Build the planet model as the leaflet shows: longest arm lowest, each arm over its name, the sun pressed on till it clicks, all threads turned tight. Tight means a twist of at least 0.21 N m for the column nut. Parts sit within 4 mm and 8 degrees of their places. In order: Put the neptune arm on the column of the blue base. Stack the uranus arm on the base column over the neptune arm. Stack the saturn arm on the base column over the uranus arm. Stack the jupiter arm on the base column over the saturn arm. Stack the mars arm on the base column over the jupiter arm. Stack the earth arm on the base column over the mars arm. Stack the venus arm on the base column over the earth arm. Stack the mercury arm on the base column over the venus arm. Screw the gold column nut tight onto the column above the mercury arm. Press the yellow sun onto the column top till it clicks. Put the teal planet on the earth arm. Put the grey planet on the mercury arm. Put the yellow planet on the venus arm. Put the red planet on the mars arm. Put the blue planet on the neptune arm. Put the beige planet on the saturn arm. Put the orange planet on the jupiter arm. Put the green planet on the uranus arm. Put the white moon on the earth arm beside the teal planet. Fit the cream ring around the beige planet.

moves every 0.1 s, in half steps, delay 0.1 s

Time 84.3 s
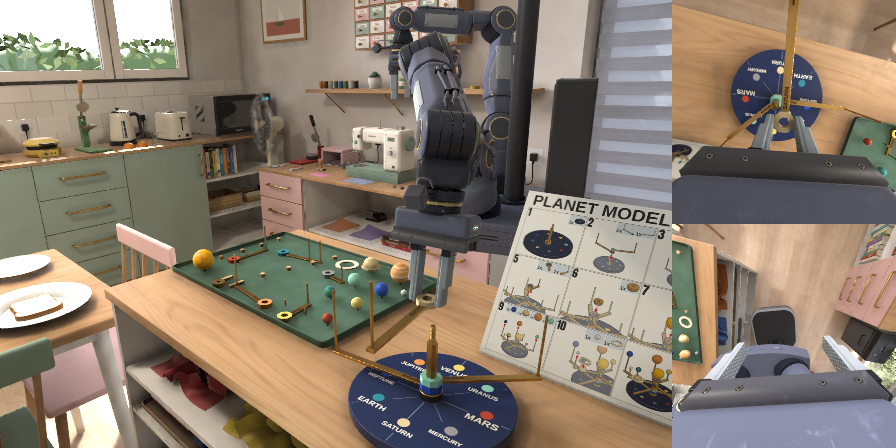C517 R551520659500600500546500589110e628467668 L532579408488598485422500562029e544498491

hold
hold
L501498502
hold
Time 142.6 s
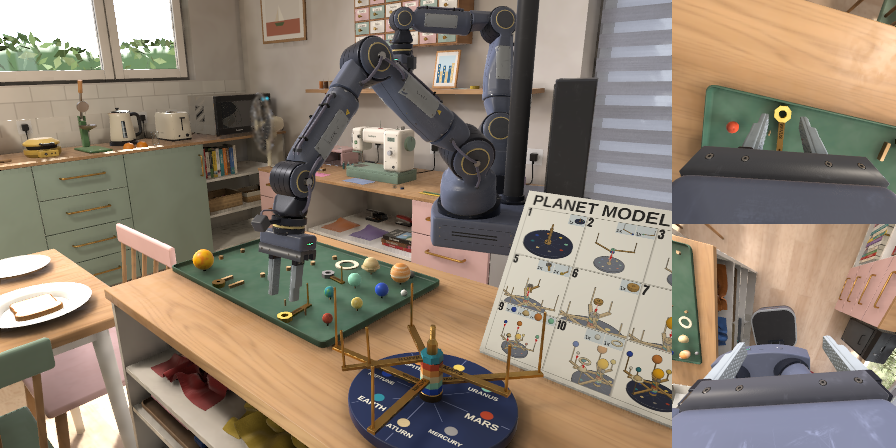C517 R550520659500600500546500589110e628467668 L471606475488598484420500559044e517494526

L502496499500500500500
hold
hold
L504520499
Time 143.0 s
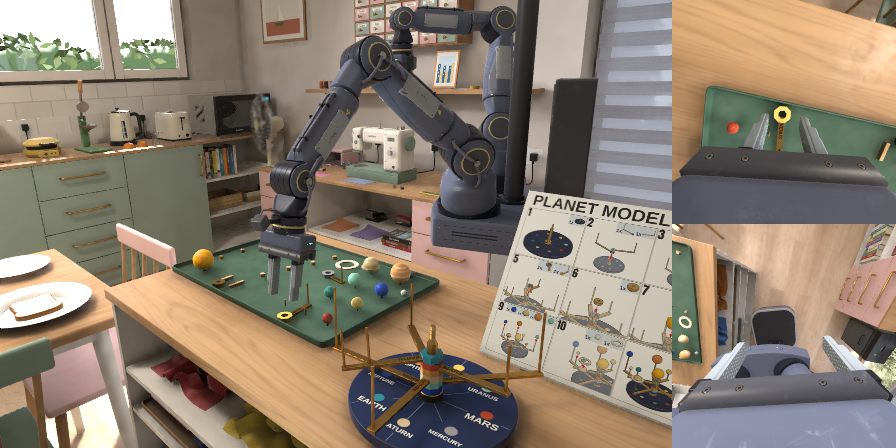C517 R550520659500600500546500589110e628467668 L471605475488598484420500559044e517494526

L504544499
L504556499
L503546498
L503528501
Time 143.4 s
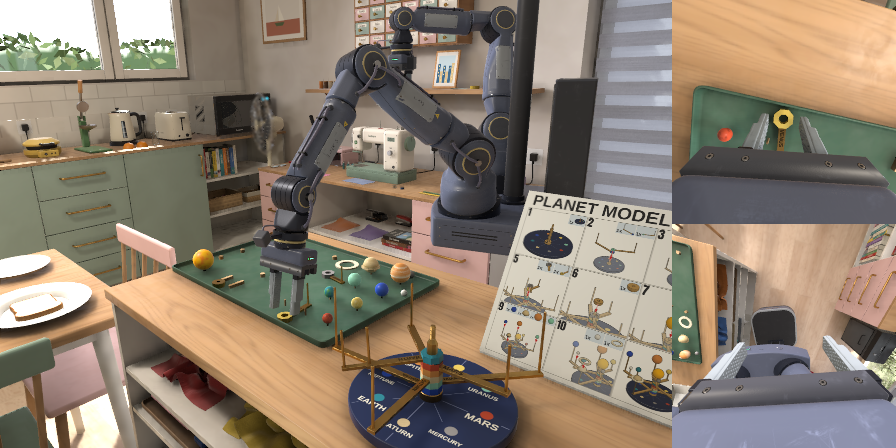C517 R550520659500600500546500589110e628467668 L471615474488598484420500559044e513500524

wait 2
L503496501500500500460
L503498501500500500460
L503498501500500500460
hold
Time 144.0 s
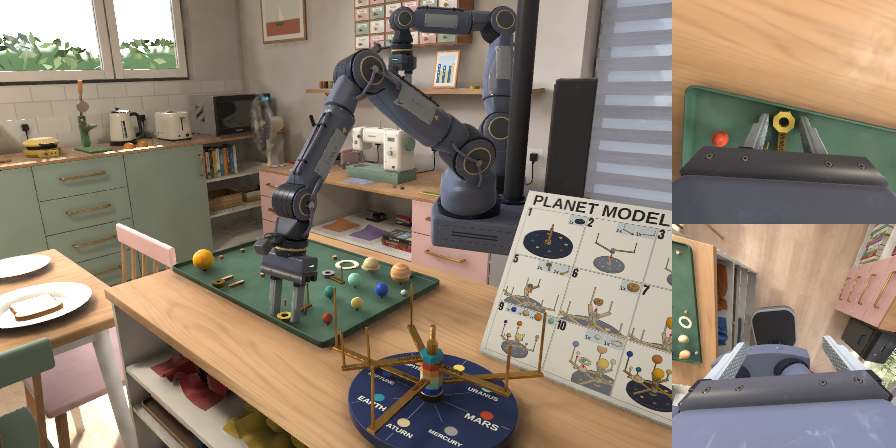C517 R551520659500600500546500589110e628467668 L471617474488598484420500559044e513501523

hold
L501498502500500500460
L501498502500500500471
hold
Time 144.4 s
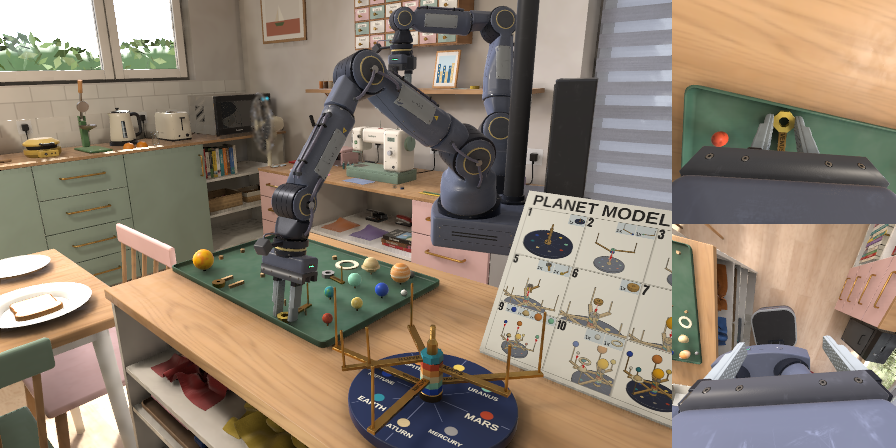C517 R551520659500600500546500589110e628467668 L471617474489598484420500559029e513501524

hold
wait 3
L504470499
L507440496
L516412484e534452511
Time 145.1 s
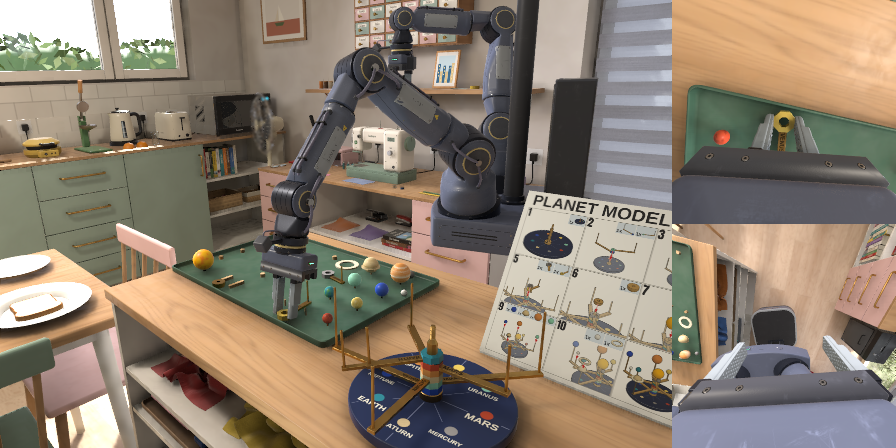C517 R550520659500600500546500589110e628467668 L471611474488598484420500559029e515497524

L529406471e542450506
L544408454500502500500e550452493
L557418441e552458480
L566426429e550466474
